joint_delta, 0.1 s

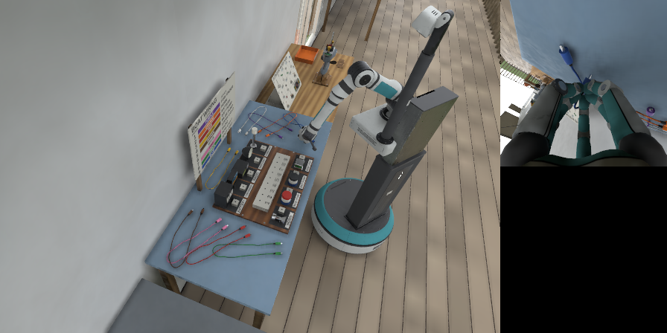R joints -73 51 106 -52 57 83, 343 356 847, 55 -46 -70, 78 59 22, 8, tips 0 -12 146, 10 -3 145, 6 9 145, -7 11 146, -11 -4 146. Torso joints 725. Base. Camera -714 1430 2196, 55 -35 -76, -49 -87 4

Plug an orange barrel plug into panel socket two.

R472552456489563529492t500502499i498501499m499498498r501496498l503502498 B500500500
